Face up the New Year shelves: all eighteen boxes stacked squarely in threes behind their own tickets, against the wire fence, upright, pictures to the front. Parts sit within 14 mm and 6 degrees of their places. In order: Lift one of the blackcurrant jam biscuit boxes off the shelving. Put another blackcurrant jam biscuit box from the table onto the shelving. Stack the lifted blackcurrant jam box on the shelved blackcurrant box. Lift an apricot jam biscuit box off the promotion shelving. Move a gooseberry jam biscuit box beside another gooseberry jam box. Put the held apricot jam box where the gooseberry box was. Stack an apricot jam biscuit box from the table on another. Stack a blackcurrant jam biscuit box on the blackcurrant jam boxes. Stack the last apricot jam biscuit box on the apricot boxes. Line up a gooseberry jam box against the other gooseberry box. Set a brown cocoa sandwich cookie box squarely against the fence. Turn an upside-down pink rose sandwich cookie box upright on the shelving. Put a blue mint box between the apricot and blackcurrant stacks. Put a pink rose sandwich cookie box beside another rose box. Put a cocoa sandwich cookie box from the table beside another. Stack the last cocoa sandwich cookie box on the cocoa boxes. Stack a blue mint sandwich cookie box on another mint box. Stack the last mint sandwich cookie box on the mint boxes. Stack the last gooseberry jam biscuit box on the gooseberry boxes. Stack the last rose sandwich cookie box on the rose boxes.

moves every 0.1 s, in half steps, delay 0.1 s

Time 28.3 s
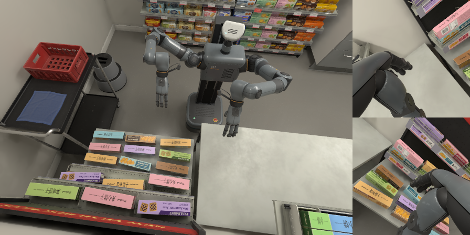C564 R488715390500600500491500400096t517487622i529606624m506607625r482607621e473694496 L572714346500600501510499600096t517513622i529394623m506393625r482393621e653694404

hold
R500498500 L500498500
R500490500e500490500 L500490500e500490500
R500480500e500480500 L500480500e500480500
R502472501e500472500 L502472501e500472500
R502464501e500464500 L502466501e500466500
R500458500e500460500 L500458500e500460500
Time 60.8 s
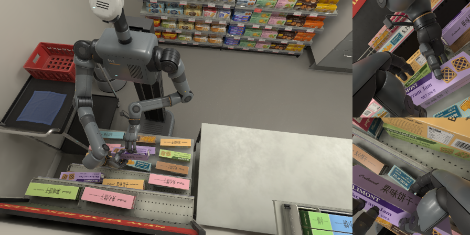C564 R427759316539555573508578437047t517516624i527579625m506579624r485578621e369713380 L439744328502592462513538592069t517497624i527411625m506410625r484410621e518734409

R500422478473502508500 L475586587500488511500e499498558
R499398471464504513500 L483600571511492509500
R500384470461504516500 L497608533529498508500
R500378470458504517500 L508616497544504508500
R498380469457504521500 L518604458554506505500e497504466
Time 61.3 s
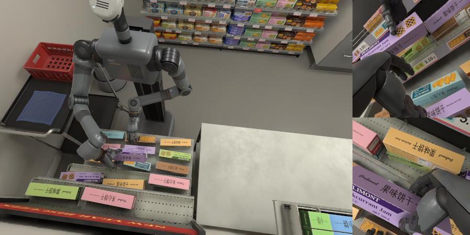C564 R426738309535576555499559419047t517516624i527579625m506579624r485578621e364710379 L433766347498595468501532595070t517497624i527411625m506410625r484410621e518734422

R499380471454504522500 L522586438555508503500e491506438
R497382475452502526500 L518560440547508502500
R498384480452500527500 L513538458532506500500
R496384483454500528500 L507516479517504501500
R499392487456500527500 L502504494
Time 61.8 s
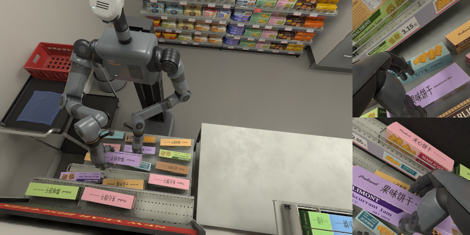C564 R425707300516598515488517402047t517516624i527579625m506579624r485578621e360699372 L438788336494599511507490599070t517497624i527411625m506410625r484410621e515735410

R500416489465500522500
R501446492477500514500
R500474496489500506500
hold
R498500499500500500500
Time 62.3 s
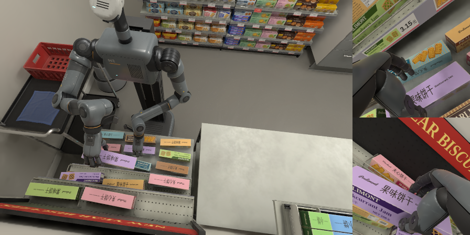C564 R424688297499599487488487402047t517516624i526579625m506579624r485578621e360690367 L438788335494599513508487599070t517497624i527411625m506410625r484410621e515735409

hold
R497500501 L500502500
R481500503 L500518500
R461500505e467502517 L498536499499500502500
R435498510 L496546498
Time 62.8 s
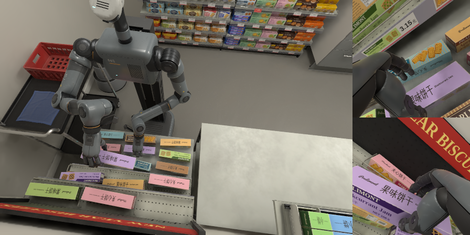C564 R423688297499599487488487402047t517516624i526579625m506579624r485578621e359690368 L438790335494599513508488599070t517497624i527411625m506410625r484410621e515735409

R418498514 L497548501t500496500i500502500m500503500r500503500
R430498512 L497542501t500491500i499508500m500508500r501509500
R451498508 L499536502t500487500i499512500m500512500r501512500
R477498503t503516497 L501520503t500488500i499512500m500512500r501512500
L505506504t500501500r501507500
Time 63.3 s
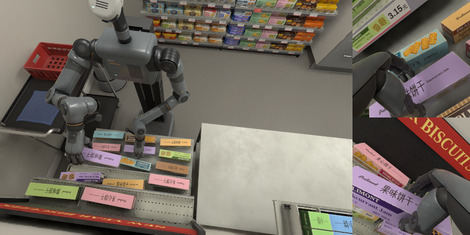C564 R405688299499599487488487402047t517516624i526579625m506579624r485578621e347692376 L437801335494599513508488599055t517490624i527418625m506417625r484418621e513735409

L503500503t500498500i500499500m500498500r500501500
L501500503t500490499i500501499m500498499r500501500
Lt501483498i500503499m500499499r500502500
L500496500t501486498i500506499m500502499
L500480500t501485498i499511499m500507499
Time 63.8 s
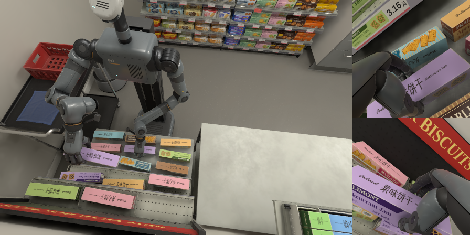C564 R405688299499599487488487402047t518516624i527579625m506579624r485578621e347693376 L437802336493599513508488599048t517485623i527421624m506420624r485422621e513735409

L500458500
L501434498i499511499r500504499
L504412495499500497500t500485498e512498492
Rt500516497m500497500 L517398479496500498500e518494482
L531392461496500500500
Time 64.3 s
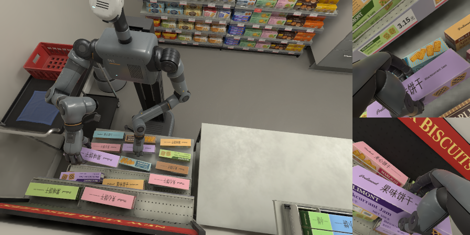C564 R405688299499599487488487402047t518516624i527579625m506579624r485578621e347693376 L438789335494599512508488599046t517485623i526422625m506422624r485423621e515735409

L542392446496500500500
L549394440496502500500
L552398437494502500500
L553398435494500500500e521484450
L553402435496500500500
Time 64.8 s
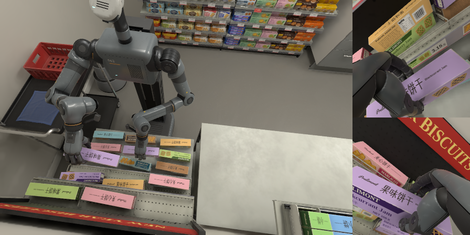C564 R405688299499599487488487402047t517516623i527579625m506579625r485578621e347693376 L449761321493600507509493599046t517485623i526423625m506422624r485423621e520732401

L554402434496502500500
L555402432494502500500
L554402434494500500500
L554404434494500500500
L555404432494500500500
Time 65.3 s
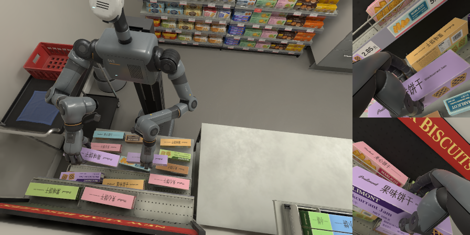C564 R405688299499599487488487402047t517516623i527579625m506579625r485578621e347693376 L464735303493600503510498600046t516485623i526423625m506423624r485423621e524727387

L553404431494500500500
L553404429496500500500
Rt502516498r499499500 L553408429494500500500
L552410427493500501500t502484498
L552414418493500501500
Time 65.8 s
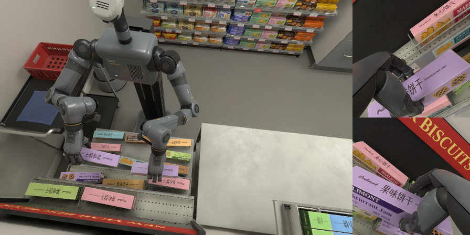C564 R405688299499599487488487402047t517516623i527579625m506579625r485578621e347693376 L478710284493600498510503599046t516485623i526423625m506423624r485423621e524716369

L550424411493500501500
L542444400492500499500
L529468399492500499500
L518490416494502500500
L509504443494502500500
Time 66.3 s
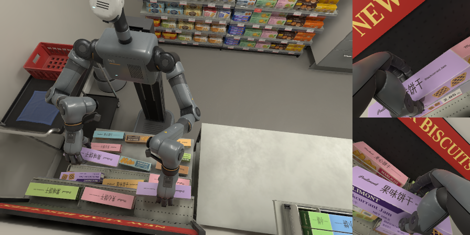C564 R405688299499599487488487402047t517516624i527579625m506579625r485579621e347693376 L490693259492599493511508599046t517485624i526423625m506423624r485423621e522700354

L503506473
L500504494
hold
hold
hold
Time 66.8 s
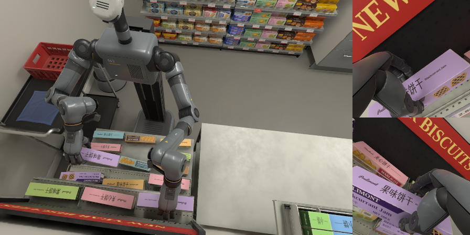C564 R405688299499599487488487402047t517516624i527579625m506579625r485579621e347693376 L491693251492599490512511599046t517485624i526423625m506423624r485423621e521697351

hold
R501500503 B501500500
R501498509 L501498509 B503500500
R503498514 L500498515 B506500500
R503500519 L503500519 B509500500
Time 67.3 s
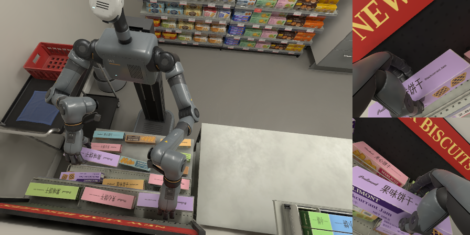C564 R405688299499599487488487402047t517516624i527579625m506579625r485579621e347693376 L491693251492599490512511599046t517485624i526423625m506423624r485423621e521697351

R504500521t503516497r499499500 L504500521 B512500500
R503500523 L505500524 B513500500
R504500526 L503498525 B514500500
R504500526 L504500526 B514500500
R504498526 L504498526 B513500500
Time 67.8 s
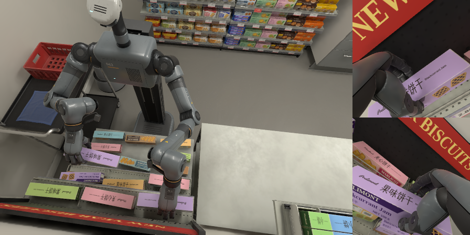C564 R405688299499599487488487402047t518516623i527580625m506579625r485579621e345695371 L491694251492599490512511599046t517485624i526423625m506423624r485423621e522701348

R504498521 L504498521e513504510 B510500500
R504498517 L502496516e512500507 B508500500
L502498512
R500498506 B502500500
L500498504
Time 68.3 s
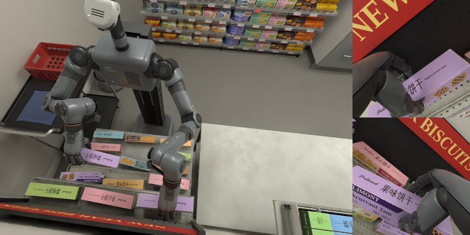C564 R405688298499599487488487402047t518516623i527580625m506579625r485579621e343696367 L491694250492599490512511599046t517485624i526423625m506423624r485423621e524702346

hold
hold
hold
L497516501496502500500
L495530502493506501500
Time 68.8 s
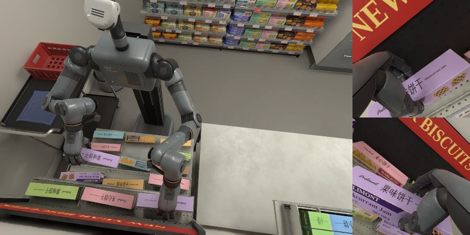C564 R405688299499599487488487402047t518516623i527580625m506579625r485579621e343696367 L491694250492599489512511599046t517485624i526423625m506423624r485423621e524702346

L496538500500506500500
L497534497512502498500
L497534492520500498500
Rt501516497i500490499r499499501 L498532490525500497500
L499524497520500498500
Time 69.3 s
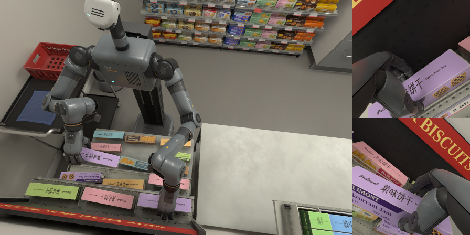C564 R405688299499599487488487402047t518516623i527580625m506579625r485579621e343696367 L490704250493600498515503599046t517485624i526423625m506423624r485423621e523704347

L501516503512500498500t501488499i500507499m500503500r500502500
Ri500490499r499498500 L502508505504500500500t500496500i500502500m500501500r500501500
L500498504t500501500i500499500m500499500r500499500
L500496504t500501500r500498500
L500494504t500501500i500498500m500498500r500498500
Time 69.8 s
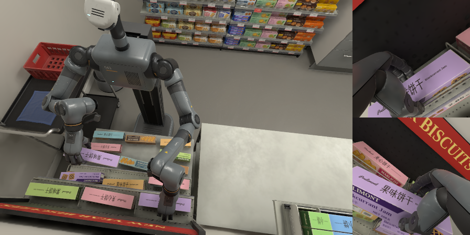C564 R405688299499599487488487402047t517516623i527580625m506579625r485579622e343696367 L490707250494600506515495599049t517487624i526422625m506422624r485423621e522702345

L500486504489500500500t500502500i500498500m500497500r500497500
R503498499 L502476510475502503500t500502500i500497500m500497500r500497500
R520496493499500497500 L512466524468506504500t500508500i501492500m500492500r499491500
R543496481498498495500 L523464544467510506500t500512500i501487500m500487500r499487500
R572494463497498492500 L530490573479512504500r499488500
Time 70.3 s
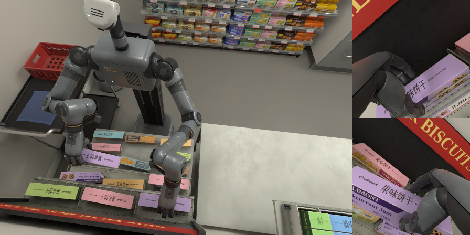C564 R407688297500599487488487402047t517516623i527580625m506579625r485579622e344695366 L491701253491599488518513598060t517492624i527415625m506415624r484416621e525706350

R595494449495498491500 L530524599495514502500
R607494441494496489500 L530546610504514502500
R608494439494496489500 L526554608506514502500
R608494439494498489500 L517568598512518503500
R608494439494498489500e577466465 L507580583517520501500
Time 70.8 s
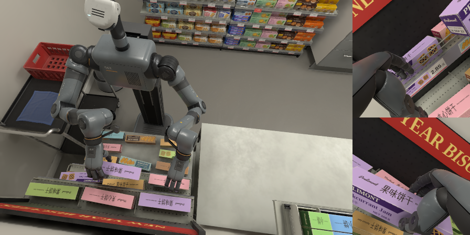C564 R434687283509598484489485402047t517516623i527580625m506579625r485579622e361691355 L499709279487598484529519594078t517501624i528407625m506406624r483406621e535719375

R611496438495496487500e578462470 L477592551519518495500
R611498436495496487500e568444472 L442594519517512490500
R609500435494498489500e566430476 L413582501509504489500
R606500434492498488500e579436483 L393566497498496488500
R603502439494498489500e597450495 L384550502487490490500
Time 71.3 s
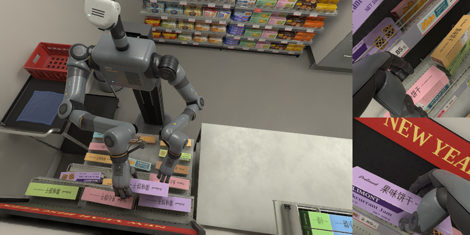C564 R464687265518596480490482402047t517516623i527580625m506579625r485579622e382678346 L486732288493600497539505592078t517501624i528407625m506406624r483406621e533723385

R599504446495498491500i500490499r499498499e604450506 L384540508480486492500
R580504460494498493500e588452508 L382536513472482495500
R554500470496498494500e561464515 L379532514468478498500
R522498483e530482510 L378532516465476501500
R502496494497500497500i500490499r499499500e509496499 L376532516462476504500
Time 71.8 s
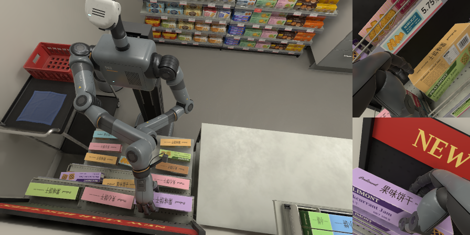C564 R485688254523595478491480403047t517516623i527580625m506579625r485578621e406665348 L455742290500597475524524594078t517501624i528407625m506406624r483406621e518732387

Re495500496 L379532514464476504500
L391530513465476505500e440510494
R502500501 L416524508472482506500e469500470
L448518504481488505500e488494462
L478508500490494502500e495496476
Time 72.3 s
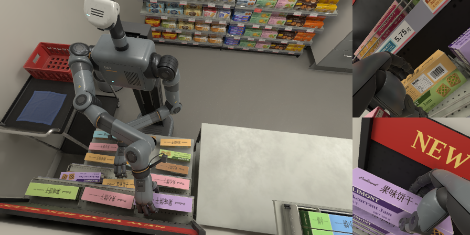C564 R484688253524594477490479403047t517516623i527580625m506579625r485578621e406664348 L426749292505586449504551586078t517501624i528407625m506406624r483406621e500736388

Le499498491
R499498502 L500500500
hold
hold
hold
L501500481
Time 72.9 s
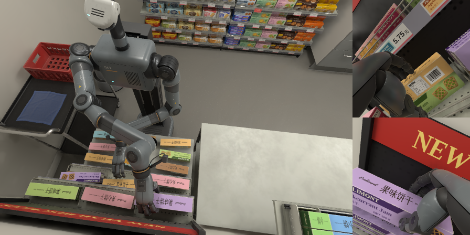C564 R484688253524594477490479403047t517516623i527580625m506579625r485578621e406664348 L425750292505584447502553585078t517501624i528407625m506406624r483406621e500736385

L500500459e498490464
L497502445e501484446
Ri500490499r499499500 L499504439502500501500e499482445
Ri500490499r499499500 L499502439e491486455
Ri500490499r499499500 L500502444506500502500e483488463
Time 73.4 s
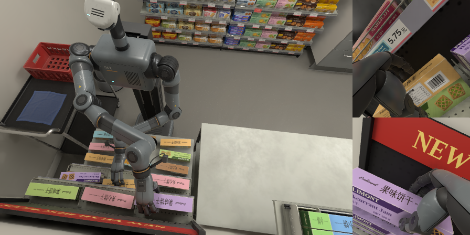C564 R484688253524594477490479403047t517516623i527580625m506579625r485578621e406664348 L425751282505585447502553585078t517501624i528407625m506406624r483406621e499733376

Ri500490499r499499500 L499504465517498501500e480490474
Ri500490499r499499500 L500508485529500499500e486486472
Ri500490499r499499500 L500510496533500499500e492484466
R500502500i500490499r499499500 L502510496535500499500e490484468
R501512498501500498500i500490499r499498500 L500508496529500499500e487486473
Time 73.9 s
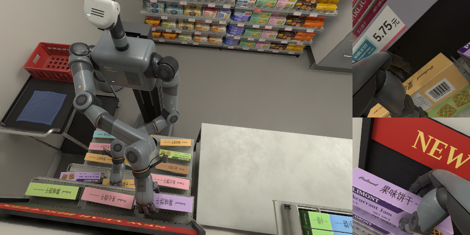C564 R484688253524594477490479403047t517516623i527580625m506579625r485579621e406664348 L424753274505593464502536593078t517501624i528407625m506406624r483406621e495729367

R499526497500500496500i500490499r499498500e486502496 L499506497520500500500t500498500i500502500m500503500r500503500e492488477
R497532497499500493500i500490499r499498500e479502493 L499502497511500500500t500492500i499508500m500509500r501509500
R495530496i500490499r499499500e482500497 L501498498504500500500t500489500i499512500m500512500r501513500
R498524499i500490499r499499500e489498500 Lt500489500i499511500m500512500r501512500
R500516500501500498500t501512498i500493499r499499500e496498498 L500498500t500490500i499511500m500512500r501512500
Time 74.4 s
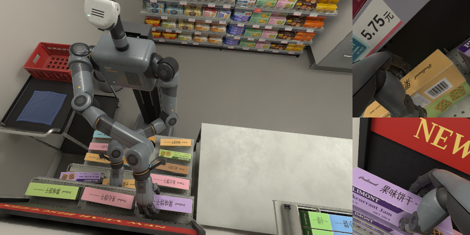C564 R484695252528593477490479403047t517516623i527580625m506579625r485578621e404665347 L424755273505598480502520598064t517494624i527414625m506414624r484414621e493727362

Rt500504500i500498500m500499500e496492498 Lt500490500i499511500m500510500r501506500
R500498500t500499500i500501500m500501500r500501500 Lt500502500i500505500m500501500r500499500
R500496504t500499500i500501500m500502500e494490500 Lt500499500i500501500m500500499r500501500
R501492507t500499500i500502500m500502500r500503500e495486496 Lt501492499i500502499m500501499
R500480504t500498500i500502500m500503500r500503500e497482497 Lt501484498i500506498m500504499
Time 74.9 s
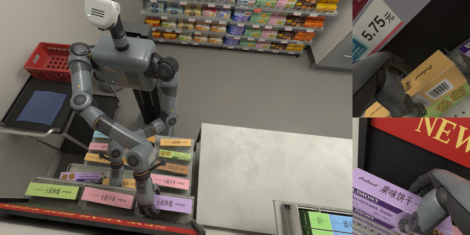C564 R484697253528593477490479403051t517514623i527581625m506580625r485579621e403663347 L424755273505598479502520598051t517490624i526423625m506422624r485421621e493727362

R501464503t500494500i501505500m500505500r499506500e499476497 L501498503t501483498i499507498r500502500
R500446506t500492500i501508500m500507500r499507500e492472499 L501494507t501483498i499510499m500507499
R492440518499500502500t500497500i500502500m500501500r500502500 L502490512r500503500
R470456546500498506500t500495500i500503500m500504500r500504500 L501486513
R444482572502498510500t500497500 L500482515
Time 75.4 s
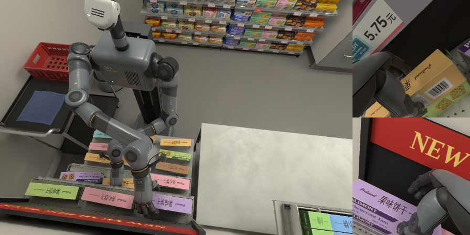C564 R484686255528593477490479403064t517507623i527589625m506587625r484586621e400657346 L425754274505598479502520598047t517487624i526424625m506424624r485422621e494727363

R424508583502498510500i500501500 L499472528500500496500
R420526583504498510500e389510501 L499460543499500491500
R423550574507498509500e401514509 L505470567501500492500
R432570565507498509500 L512490590500500494500
R439590553509496510500 L523524601e538526559
